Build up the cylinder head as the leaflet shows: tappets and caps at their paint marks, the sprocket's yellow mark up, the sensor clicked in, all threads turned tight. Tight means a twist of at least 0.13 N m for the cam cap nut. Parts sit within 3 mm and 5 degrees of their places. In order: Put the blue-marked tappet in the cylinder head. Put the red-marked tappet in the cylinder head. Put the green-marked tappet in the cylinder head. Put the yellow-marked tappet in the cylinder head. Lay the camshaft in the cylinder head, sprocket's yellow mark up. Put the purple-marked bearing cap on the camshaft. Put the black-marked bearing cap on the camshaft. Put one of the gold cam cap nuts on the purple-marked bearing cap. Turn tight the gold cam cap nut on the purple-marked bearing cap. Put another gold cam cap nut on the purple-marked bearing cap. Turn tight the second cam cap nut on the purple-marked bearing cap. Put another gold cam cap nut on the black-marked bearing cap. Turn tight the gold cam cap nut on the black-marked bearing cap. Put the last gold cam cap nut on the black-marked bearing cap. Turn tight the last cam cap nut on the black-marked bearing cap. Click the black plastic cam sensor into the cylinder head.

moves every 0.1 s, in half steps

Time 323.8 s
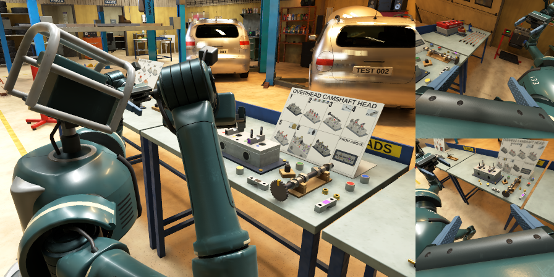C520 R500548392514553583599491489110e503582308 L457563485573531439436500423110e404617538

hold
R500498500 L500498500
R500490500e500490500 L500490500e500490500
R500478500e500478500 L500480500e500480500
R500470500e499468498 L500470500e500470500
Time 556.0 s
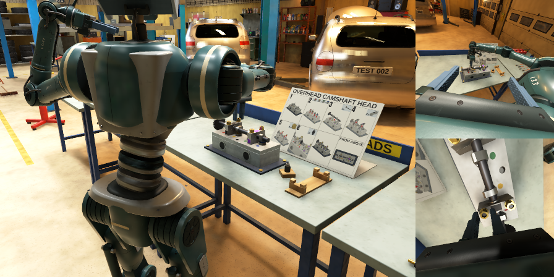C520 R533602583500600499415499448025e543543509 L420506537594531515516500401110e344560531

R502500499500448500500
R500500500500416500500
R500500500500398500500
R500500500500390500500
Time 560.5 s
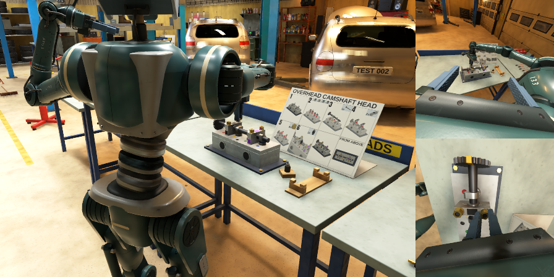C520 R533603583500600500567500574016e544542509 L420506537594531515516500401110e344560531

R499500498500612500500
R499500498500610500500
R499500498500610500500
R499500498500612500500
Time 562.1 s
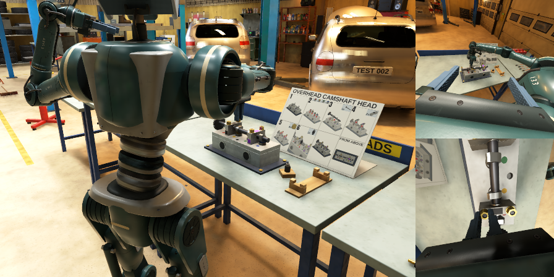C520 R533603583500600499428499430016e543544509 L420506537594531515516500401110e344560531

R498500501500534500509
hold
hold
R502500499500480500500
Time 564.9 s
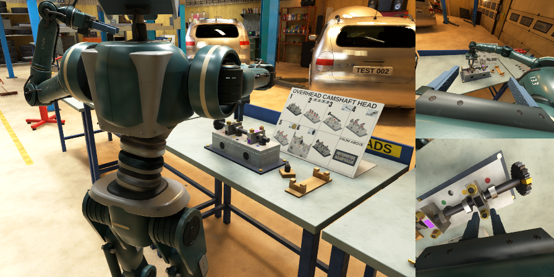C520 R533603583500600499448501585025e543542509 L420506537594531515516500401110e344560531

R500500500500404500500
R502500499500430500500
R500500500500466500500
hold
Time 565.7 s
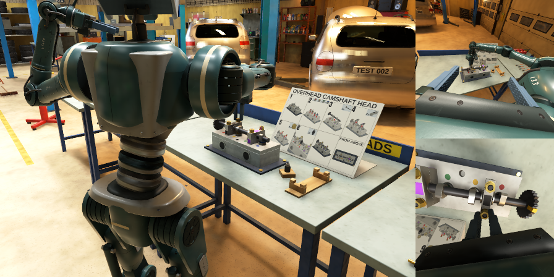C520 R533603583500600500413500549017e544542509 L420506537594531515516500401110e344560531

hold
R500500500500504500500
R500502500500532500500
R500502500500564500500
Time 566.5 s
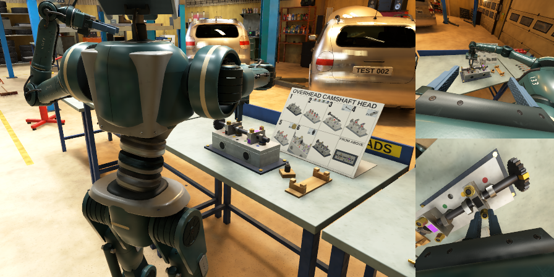C520 R533603583500600499477501597016e543542509 L420506537594531515516500401110e344560531

R500502500502612499500
R500502500502612499500
R500502500500612500500
R499500498500612500500
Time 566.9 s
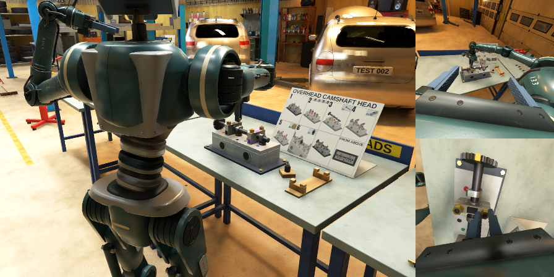C520 R533603583500600499548501588016e543542509 L420506537594531515516500401110e344560531

R499500498500612500500
R499500498500612500500
R499500498500612500500
R499500498500612500500
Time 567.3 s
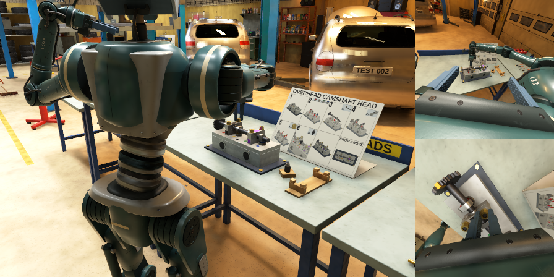C520 R533603583500600499599500513016e543542509 L420506537594531515516500401110e344560531

R499500498500610500500
R499500498500610500500
R499500498500612500500
R499500498500612500500
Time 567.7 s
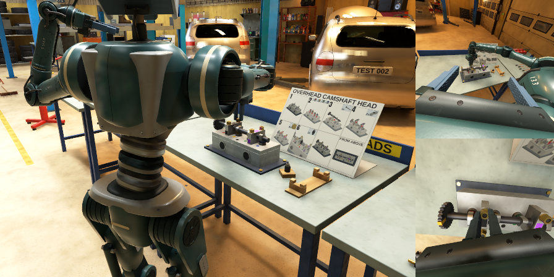C520 R533603583500600499577500436016e543543509 L420506537594531515516500401110e344560531

R497500499500612500500
R497500499500610500500
R497500499500598500500
R497500499500580500500
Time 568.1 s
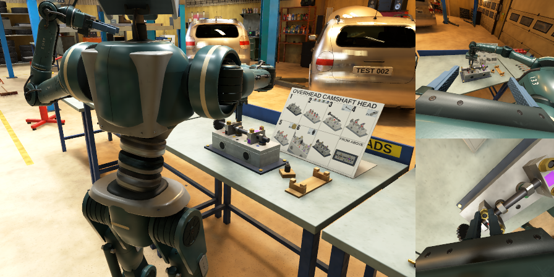C520 R533603583500600500508500400016e543543509 L420506537594531515516500401110e344560531

R497500499500562500500
R497500499500548500500
R497500499500542500500
R497500499500540500500
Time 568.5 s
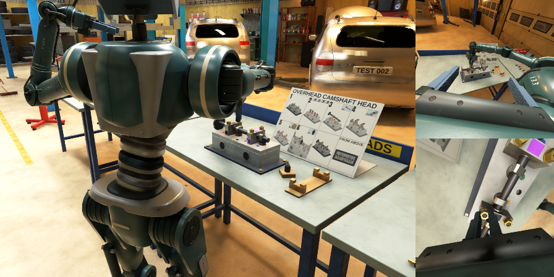C520 R533603583500600500468499405016e544543509 L420506537594531515516500401110e344560531

R498500501500538500500
R498500501500538500500
R498500501500540500500
R498500501500540500500
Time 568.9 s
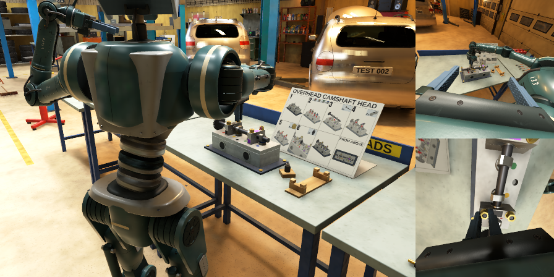C520 R533603583500600499442499418016e543543509 L420506537594531515516500401110e344560531

R498500501500540500500
R500500500500494500500
hold
hold
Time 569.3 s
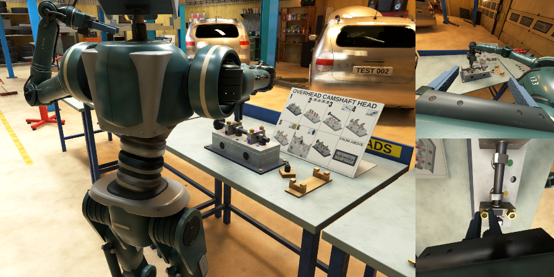C520 R533603583500600499438499421016e543543509 L420506537594531515516500401110e344560531

hold
hold
R500500500500498500510
R500500500500498500507
hold
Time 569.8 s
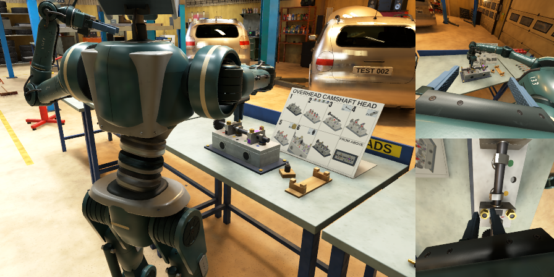C520 R533603583500600499439499421023e543543509 L420506537594531515516500401110e344560531

hold
R502496499500498500517
R502480495500488500500
R507464486502476499500
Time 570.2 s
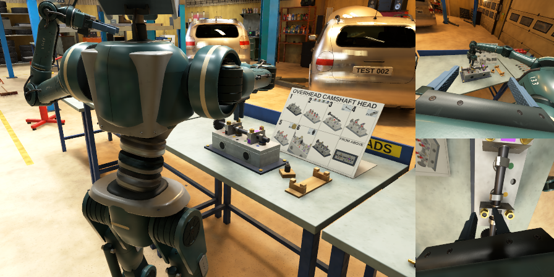C520 R533600583500600500444500417039e544542509 L420506537594531515516500401110e344560531

R518466463506466495500
R531478438509462491500
R539486421510458489500
R542488413511454486500
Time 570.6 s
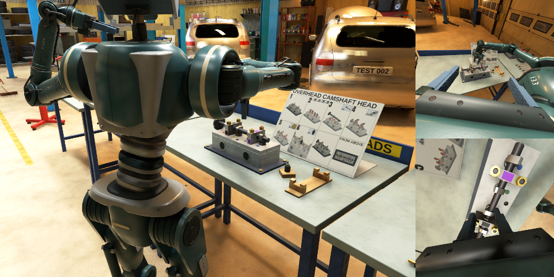C520 R541595569506599509471510405040e562539496 L420506537594531515516500401110e344560531

R545494410510452484500
R549502410509452485500
R550510412508452483500
R551516413507452481500
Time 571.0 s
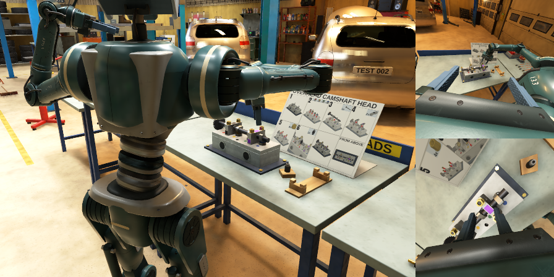C520 R551595550514597520509519402040e577539475 L420506537594531515516500401110e344560531

R550524416506452480500
R551530418504452480500
R550538421504454479500
R550542425503456477500
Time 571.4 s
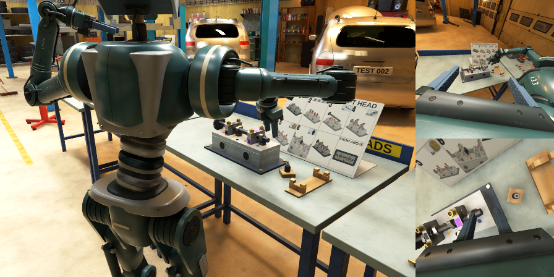C520 R563602533521593530545518413040e585540452 L420506537594531515516500401110e344560531

R549550429501456478500
R547556435499456478500
R541558440499458478500
R532556448497462479500
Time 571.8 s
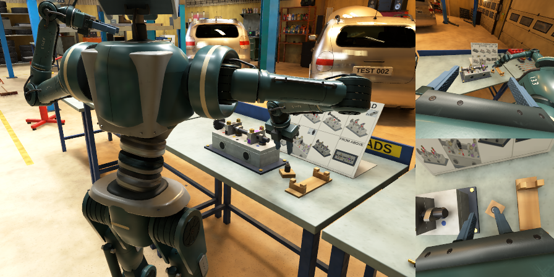C520 R573614519526589537573507432040e585542433 L420506537594531515516500401110e344560531

R522548466497470484500
R509538485495480489500e500500496
R503524497498488495500
R501510502499496498500
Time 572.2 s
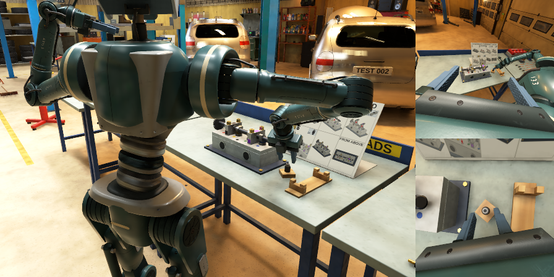C520 R575621516527588539582500443040e585542430 L420506537594531515516500401110e344560531

hold
hold
R501500502
R505512506
R508524512
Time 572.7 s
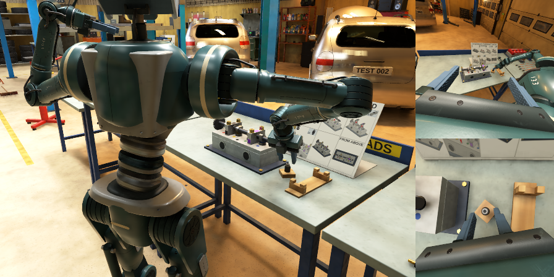C520 R575622516527588539582500442040e585543431 L420506537594531515516500401110e344560531

R508532514
R509532511500502500500
R505528506
R501522502
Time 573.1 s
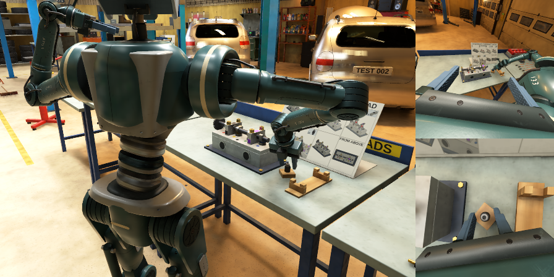C520 R577629519528588538581500441040e585545435 L420506537594531515516500401110e344560531

R500512500
hold
hold
R500500500500500500470
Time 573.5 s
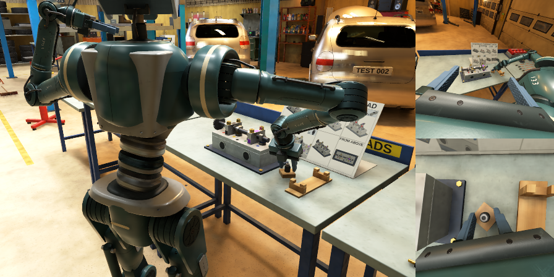C520 R577631519527588538581500441040e585546435 L420506537594531515516500401110e344560531

hold
hold
hold
hold
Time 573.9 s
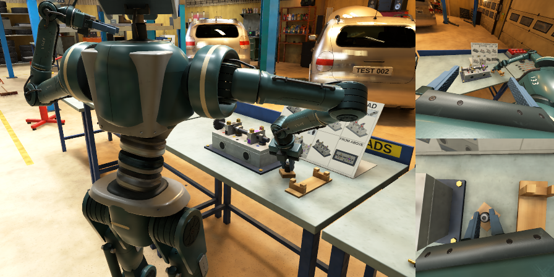C520 R577631519527588538581500441020e585546435 L420506537594531515516500401110e344560531

hold
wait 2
R500476500
R497448503500498500500
R483424516500496500500
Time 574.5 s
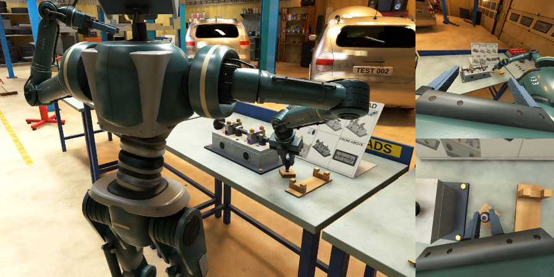C520 R577626519527588538581500442020e585544434 L420506537594531515516500401110e344560531

R469412529500492500500
R457410541499490498500e504476529
R450416549499488498500e504472549
R443424554500486500500e501480556
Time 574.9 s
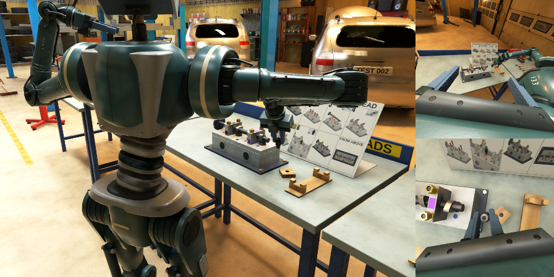C520 R566605529525588540586500449020e586539439 L420506537594531515516500401110e344560531

R437432559500484500500e497486567
R430442564500484500500e494482579
R427454568500486500500e487482589
R424468569500484500500e480488592
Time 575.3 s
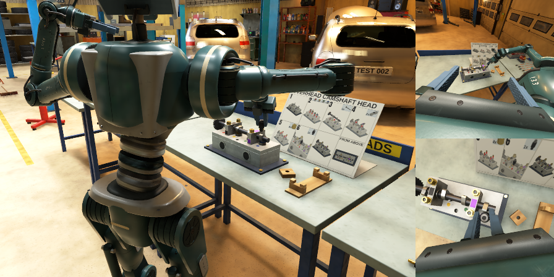C520 R553594541520588542591500458020e584536456 L420506537594531515516500401110e344560531

R420482571500482500500e474494593
R419504569500480500500e468504589
R422528566501478502500e464512582
R439552549501480502500
